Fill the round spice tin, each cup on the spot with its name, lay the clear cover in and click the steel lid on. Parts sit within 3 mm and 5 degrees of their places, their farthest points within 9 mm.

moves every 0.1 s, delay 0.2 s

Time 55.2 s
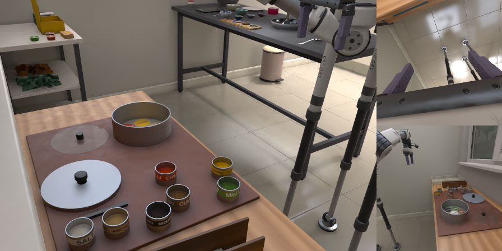C529 R576551443500600500459500591110e546521523

hold
B503499500
B512497500
B525495500
B537492500
B548489500
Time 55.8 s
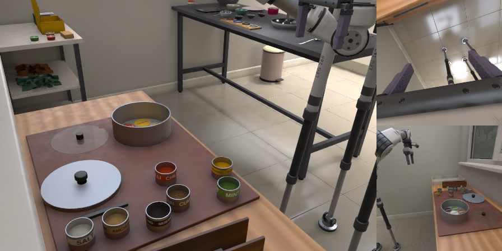C529 R574551443500600500459500591110e545521523

B556487500
B562486500
B565485500
B566485500
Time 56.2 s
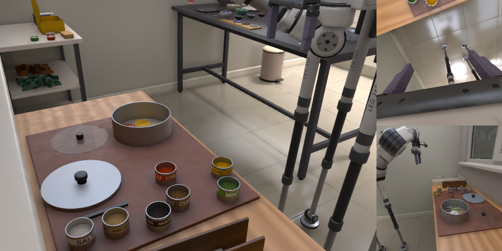C529 R552551438500600500459500591110e526521519

B564485500
B560486500
B553488500
B544490500
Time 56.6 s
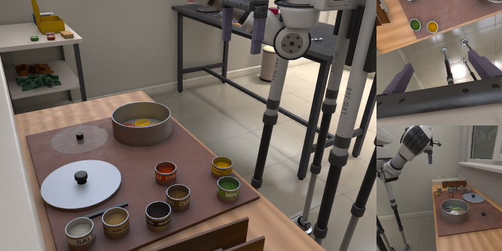C529 R525551433500600500459500591110e499521514

B534492500
B522495500
B510498500
hold
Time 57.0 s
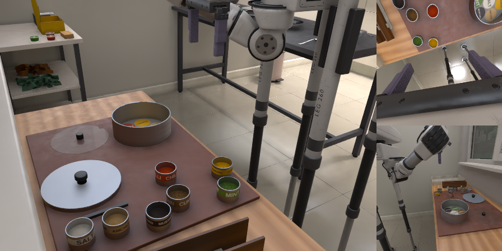C529 R507551430500600500459500591110e479521510

hold
hold
hold
hold
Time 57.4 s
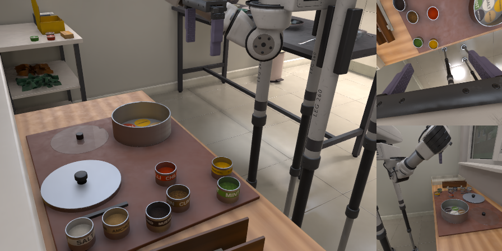C529 R506551430500600500459500591110e477521510

hold
R503509497500500500460
R505521493500500500460
R508535487500500500460
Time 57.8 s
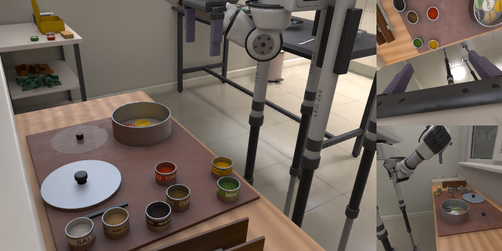C529 R506551429500600500459500591110e477521510

R511545483500500500460
R513551481500500500460
R513552481500500500460
R513552481499500500460
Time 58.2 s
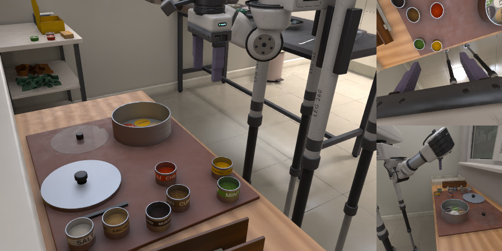C529 R510567424500600500459500591071e474525506

R513553481499500500470
R513553481
R513552481
R511552483
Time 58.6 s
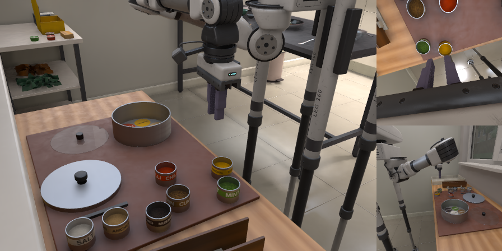C529 R515589416500600500459500591020e471532496

R509550486
R506540492
R503527496
R501513499
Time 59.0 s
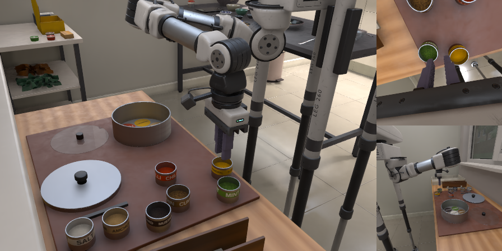C529 R520610410500600500459500591020e469540485

hold
R500500500
hold
R500501500
R501507500
R501514500
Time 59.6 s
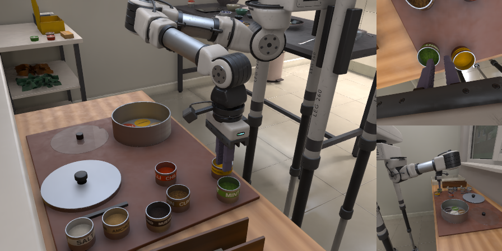C529 R520615409500600500459500591020e469544482

R501519500
R501520499
R501517500
R500512500
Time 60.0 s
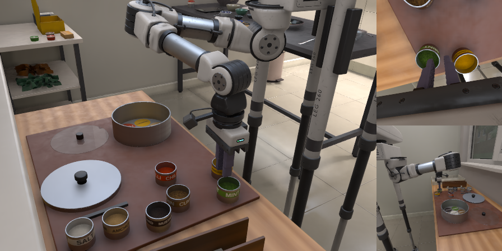C529 R521620409500600500459500591020e468546481

hold
hold
R499500500
R499500500500500501480
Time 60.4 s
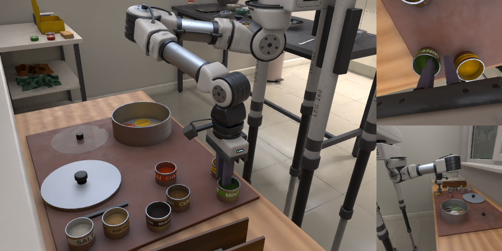C529 R521626409500600500459500591020e468549480

hold
hold
hold
hold
hold
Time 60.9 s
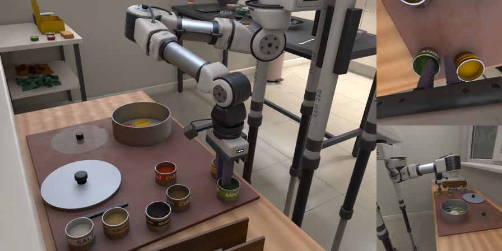C529 R521625409499600500459500591020e468548480

hold
hold
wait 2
R500491500
R500480501
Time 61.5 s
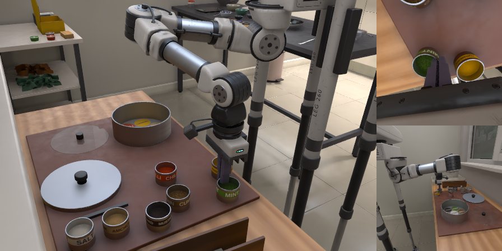C529 R521625409499600500459500591002e468548480

R497466503
R493456508
R484456518
R475464528
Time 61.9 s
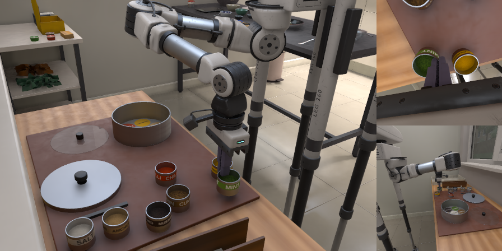C529 R520618409499600500459500591002e469544482

R467478535
R463490539
R461497541
R460500542
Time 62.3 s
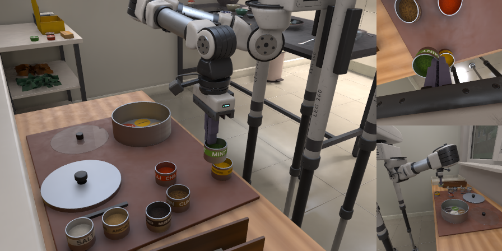C529 R511603420499600500459500591002e469538500

R460500542501500500500
R461500542
R461500542
R461500542
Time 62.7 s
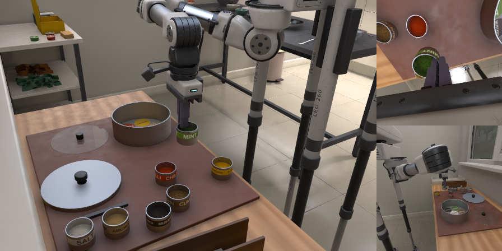C529 R495602437500600500459500591002e473541525

R461500542
R461500542
R462502540
R465505537
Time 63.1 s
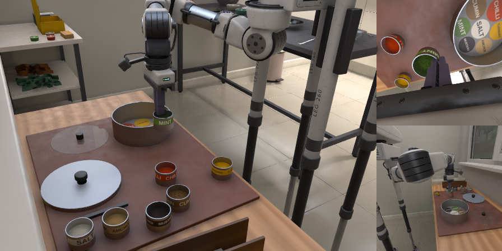C529 R479602454500600500459500591002e482546545

R473509528
R483510518
R493507508
R498503502
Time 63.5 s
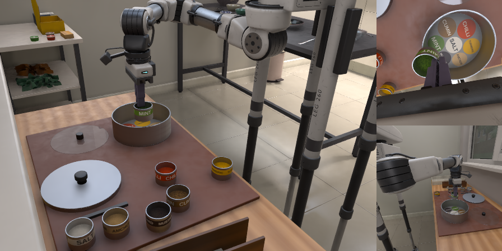C529 R465604470500600500459500591002e490549556

hold
hold
R501507500
R502516500
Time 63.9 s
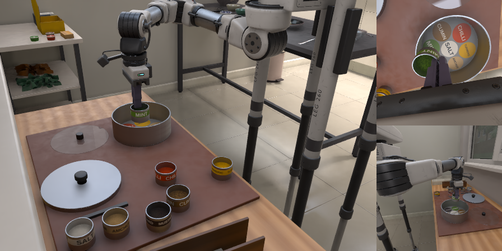C529 R463606472500600500459500591002e491550558

R501525500
R500530500
R500530500
R500526499
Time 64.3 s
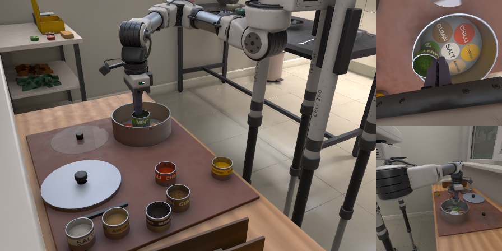C529 R463614472500600500459500591002e491553558

R500519499
R500512500
R500506500
hold
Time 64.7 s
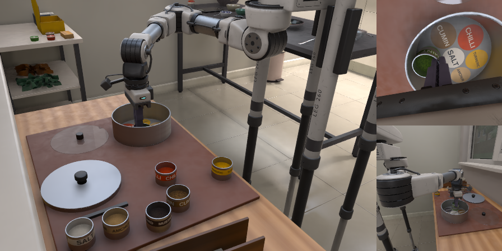C529 R463624471500600500459500591002e490559558

hold
R500501500500500499517
hold
hold
hold
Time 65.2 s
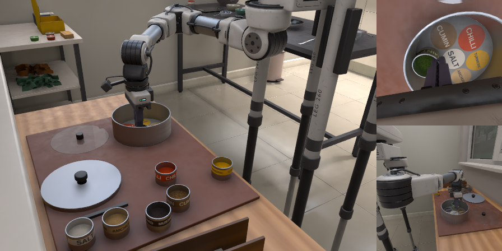C529 R463625471500600500459500591002e490559558

hold
hold
R500495500
R500487500
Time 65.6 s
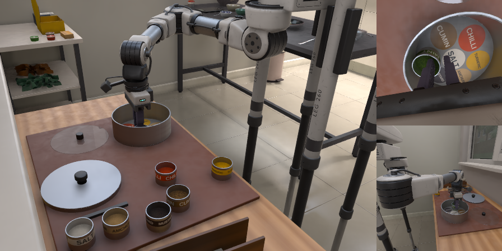C529 R463625471500600500459500591019e490559558

R502477495
R504469485
R507471470
R509481457
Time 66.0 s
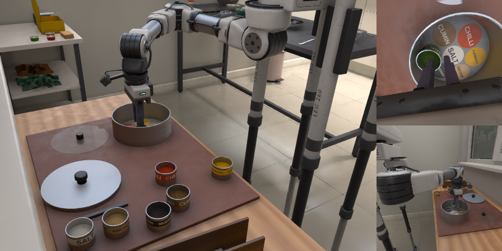C529 R464618470500600500459500591019e490557557

R511491448
R512497446
R513500446
R512501446
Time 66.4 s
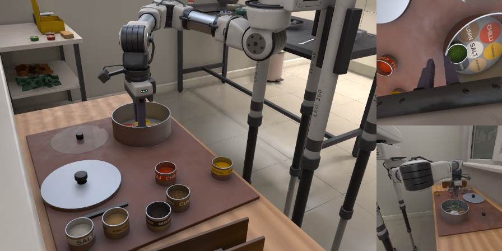C529 R467611452500600500459500591019e480551544

R512500445
R512500445
R513500445
R513500446
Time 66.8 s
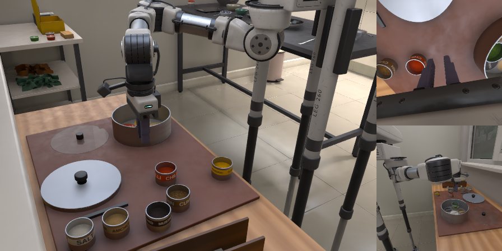C529 R472611429500600501459500591019e471550522

R512500446
R512500446
R512503447
R511508450
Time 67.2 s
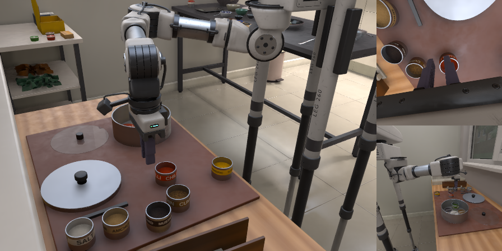C529 R477611407501600501459500591019e467550499

R509513460
R506517475
R502514489
R500507497
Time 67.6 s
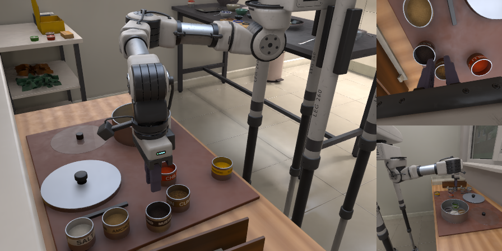C529 R481615388500600501459499591019e468552478

hold
hold
hold
R499506500
R499511500
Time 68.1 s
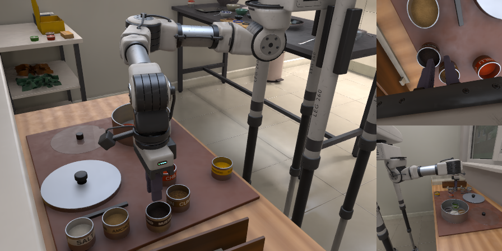C529 R482618386500600500459500591019e469554476

R499515500
R500515500
R500513500
R500509500
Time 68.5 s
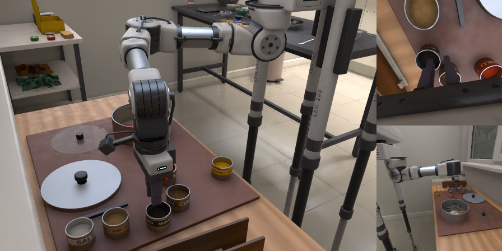C529 R481622386500600500459500591019e468556476

R500505500
hold
hold
R500500500500500500480
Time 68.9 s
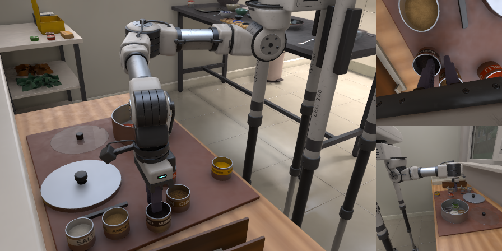C529 R481626386500600500459500591019e468558475

hold
hold
hold
hold
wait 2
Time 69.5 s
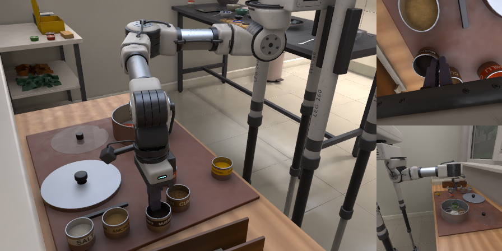C529 R481626386500600500459500591003e468558475

hold
R500492501
R500481501
R499466504
R499457510
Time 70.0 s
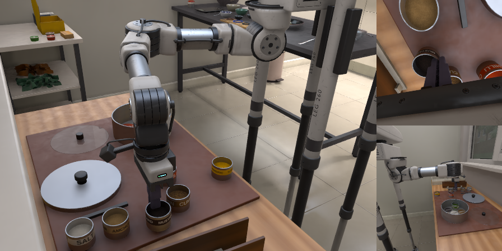C529 R481624387500600500459500591002e468557476

R498457523
R498463535
R496476545
R496489552e497498552
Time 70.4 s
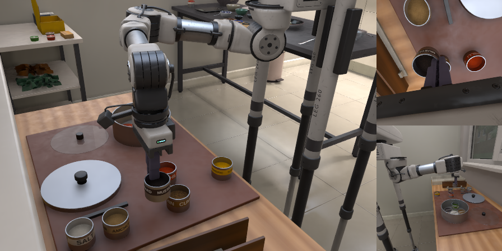C529 R481607393500600500459500591002e468549481

R495497555
R495500556
R496500556
R496501556
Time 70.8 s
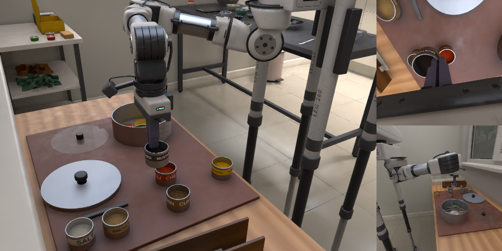C529 R479603414500600500459500591002e467546501

R496500555
R495500556
R495500556
R495500556
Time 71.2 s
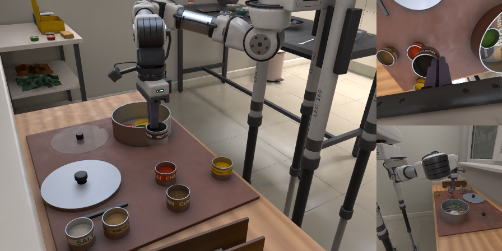C529 R478603437500600500459500591002e472547525

R496500555
R496501555
R496503553
R496505550
